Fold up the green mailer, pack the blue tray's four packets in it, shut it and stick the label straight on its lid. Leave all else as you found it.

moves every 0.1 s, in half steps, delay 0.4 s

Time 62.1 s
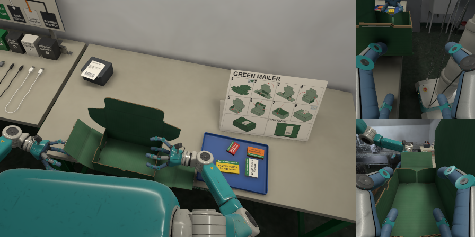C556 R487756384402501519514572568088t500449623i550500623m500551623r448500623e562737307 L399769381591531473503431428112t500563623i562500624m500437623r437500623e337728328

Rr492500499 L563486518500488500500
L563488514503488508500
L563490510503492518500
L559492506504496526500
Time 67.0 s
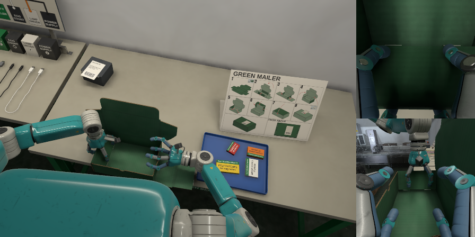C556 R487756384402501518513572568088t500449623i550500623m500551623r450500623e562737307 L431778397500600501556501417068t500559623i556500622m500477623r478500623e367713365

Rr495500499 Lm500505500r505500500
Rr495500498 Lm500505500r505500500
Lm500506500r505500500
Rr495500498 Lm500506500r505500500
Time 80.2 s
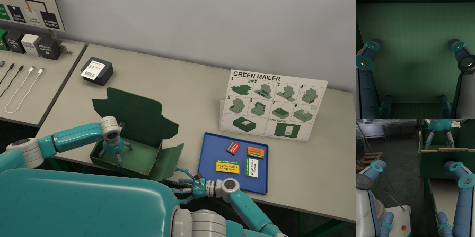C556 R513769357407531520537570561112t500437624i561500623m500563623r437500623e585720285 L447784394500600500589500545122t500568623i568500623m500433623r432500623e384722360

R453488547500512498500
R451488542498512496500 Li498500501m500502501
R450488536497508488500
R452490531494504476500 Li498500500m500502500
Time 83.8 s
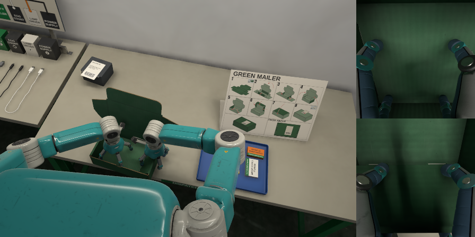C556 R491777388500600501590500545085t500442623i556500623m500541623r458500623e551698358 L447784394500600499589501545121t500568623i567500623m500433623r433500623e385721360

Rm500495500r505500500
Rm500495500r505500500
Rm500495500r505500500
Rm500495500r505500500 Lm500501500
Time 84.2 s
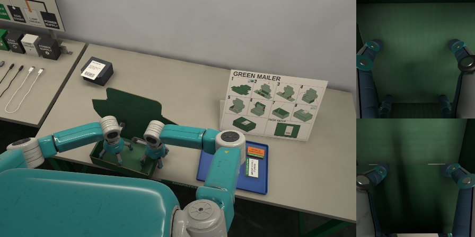C556 R491777388500600501589500545079t500442623i556500623m500535623r464500623e552698357 L447784394500600499589501545121t500568623i567500623m500433623r433500624e385721360

Rm500495500r505500500 Lm500501500
Rm500495500r505500500 Lm500499500
Rm500495500r505500500 Li500500499m500499500
Rm500495500r505500500 Lr503500500
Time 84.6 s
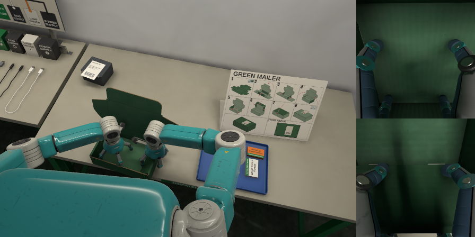C556 R491777388500600501590500545075t500442623i556500623m500530623r468500623e552698357 L447784394500600500589501545121t500567623i567500624m500433624r433500623e385721360

Rm500495500r505500500
Rm500495500r505500500 Lt500499500
Rm500497500r505500500 Lm500501500r503500501
Rm500501500r505500500
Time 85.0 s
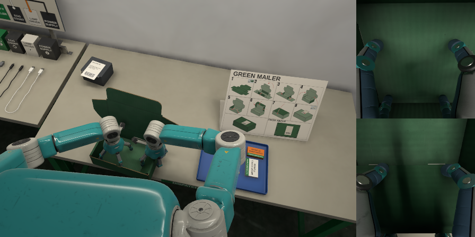C556 R491777388500600501590500545069t500442623i556500623m500524623r474500623e552698357 L447784394500600500589500545122t500568623i567500624m500432623r433500623e385721360

Rt500517499i483500500m500485493r514500493
Rt500530496i464500495m500471482r528500482
Rt500539492i450500486m500461470r538500470
Rt500527493i460500487 Li499500501
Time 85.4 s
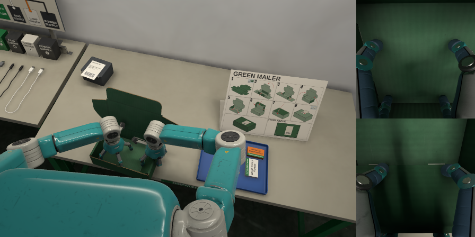C556 R491777388500600501590500545066t500442623i556500623m500521624r479500624e552698357 L447784394500600500589501545122t500568623i568500623m500432623r433500623e385721360

Rt500516495i468501488m500470474r530500475
Rt500514496m500474478r526500479
Ri478500491m500478480r522500481
Rt500504499i486500495m500479482r520500483 Lt500500501
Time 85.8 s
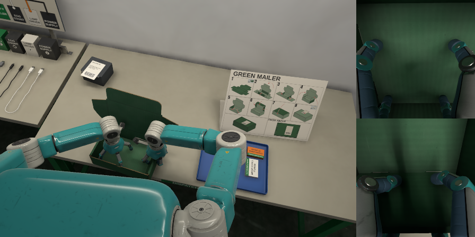C556 R493778387501600500590499544032t500466621i537500622m500511619r489500619e552698357 L447784394500600499589500545122t500567623i568500623m500432623r433500623e384721360

Rt500514494i477500488m500465475r534500476 Li497500501m500503501r503500502
Ri477500487
Rm500465473 Li497500501
Ri477500485m500465467r534500469 Li497500501m500504501
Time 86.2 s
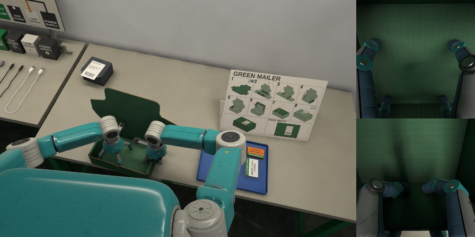C556 R493778387501600500590499544013t500478618i521500619m500505617r494500616e552698357 L447784394500600500589500545122t500567623i569500623m500431623r433500623e384722360

Rr535500468
Rm500464465r535500467 Li496500501
R490498501500500502500
Lt500501499
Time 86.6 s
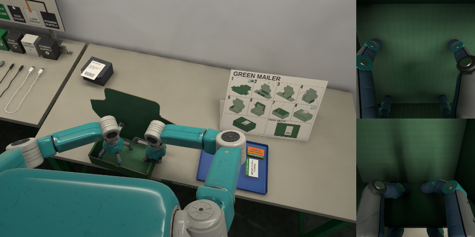C556 R492778387501600500590499544011t500480619i520500620m500505622r495500621e552698357 L447784394500600499589500545122t500567624i569500623m500432623r433500624e384721360

L500504496t500495500i493500501m500508501r505500500
L500482498t500489499i487500500m500513500r511500499
R492498501i477500486 L500458500t500489500m500512500
L500440502t500492500i489500500m500511500r510500500
Ri478500486m500465466r534500468 L500432500500498500500t500495500i488500500m500512500r512500500e493486511
Rt500506497i486500493m500471476r528500478 L494420500500492500500t500495500i488500500m500512500r512500500
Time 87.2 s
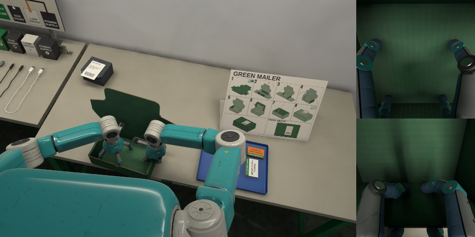C556 R492778387502600500590499544011t500480619i520500620m500505622r495500621e551698358 L447784394500600499589500545120t500567623i568500623m500434623r433500624e384721360

Rt500505498i488500494m500472479r527500480 L488414501500490500500t500494500i488500500m500512500r511500500
Rt500505497m500472478 L488422497502498494500t500493500i488500500m500512500r512500500
R500500500500498500500t500508496i485500492m500470475r529500477 L493444490501508488500t500492500i488500500m500512500r512500500
R498500506500496498500t500511494i481500489m500467470r532500472 L495466484503518484500t500492500i488500500m500512500r512500500
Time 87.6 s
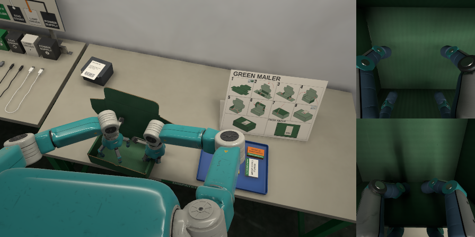C556 R491778388501600500590499544011t500480619i520500620m500505622r495500621e551698358 L447773394500600499589501546093t500555623i553500623m500448623r447500623e383719362

R499500512500494494500t500514492i478500486m500464465r534500467 L499480482505524480500t500491500i489500500m500507500r512500500
R501500516497494492500 L501486482504528478500t500488500i495500500m500505500r505500500
R501502516497494492500r535500466 L499486484504530478500t500488500i496500500m500504500r505500500
R501502516497494492500 L499488482504530478500t500495499i496500499m500504499r504500499
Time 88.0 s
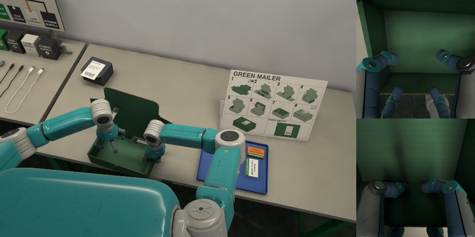C556 R491777388501600500589499545012t500479619i520500620m500505622r495500622e550698358 L445757393506600501589495546068t500546623i537500623m500464623r462500623e376715365

R503502512498494494500 L501488482504528476500t500487496i478500492m500522492r522500492e469516480
R502502506500496496500 L501488484502528476500t500496500i499500500m500501500r501500500e470516478
L499486484504528478500t500489497i488500495m500513495r513500495
L501486484504528478500t500502502i510500503m500490503r490500503
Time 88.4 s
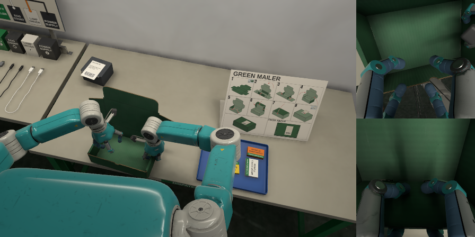C556 R491777391506600499587496549011t500480619i520500619m500505622r495500621e547697360 L445754390520598501594481528051t500534623i530500623m500470623r470500623e370716363

L499488482504528478500
L501486484504530478500
L499486484504530478500
L501488484504528478500
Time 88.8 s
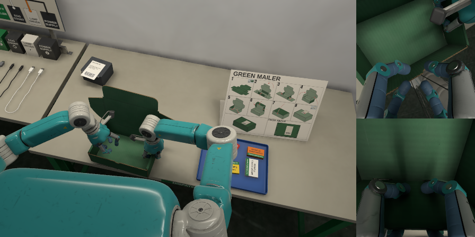C556 R491777393509600498586494551011t500480619i520500619m500505622r495500621e545697360 L445752387537593498593463507032t500526622i520500621m500480621r480500621e363719359

L501488484504528476500
L505488484504528476500
L511492483506528477500
L523496482508524475500
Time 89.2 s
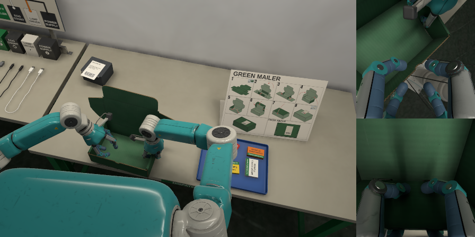C556 R491777393509600498586494551011t500481619i520500619m500505622r495500621e545697360 L445749383551586492585449486041t500528623i527500623m500473623r473500623e357720355

L537500481510520471500
L549504481514516471500
L555508480516514471500
L559508480516514469500
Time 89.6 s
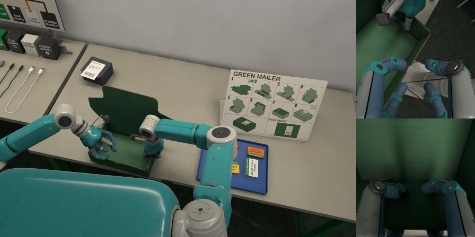C556 R491777393509600498586494551011t500481619i520500619m500505622r495500621e545697360 L447747379564575482567435465042t500528623i528500623m500472623r472500623e355723351

L559508482514516469500e538536473
L559510482514516471500
L559510480514514471500
L559508480516514469500
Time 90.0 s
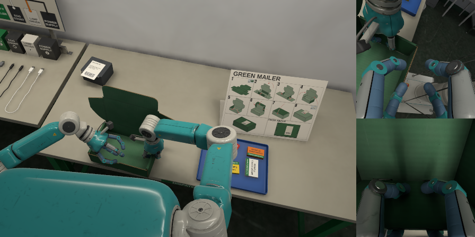C556 R491777393509600498586494551011t500481619i520500619m500505622r495500621e545697360 L457748375575563481549427453042t500528623i528500623m500472623r472500623e358728348

L559508480516514469500
L559508482516516469500
L555510482514514471500
L547512485512512475500
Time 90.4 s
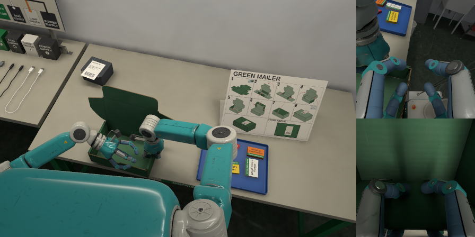C556 R491777393509600498586494551011t500481619i520500619m500505622r495500621e545697360 L470750371585547477526424441042t500528623i528500623m500472623r472500623e367735343

L535516489511510481500
L518524495
L506532498
L500536498
